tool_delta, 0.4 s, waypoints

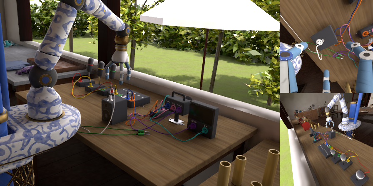R -94 373 1386, -6 100 -4, 96 5 -28, 113, tips 0 -64 147, 56 32 147, -56 32 146. Base. Camera 1376, 1 31 95, 100 -5 0

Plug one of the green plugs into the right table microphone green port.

R443562501500500500467t500511500i482490499m518490499 B500500500
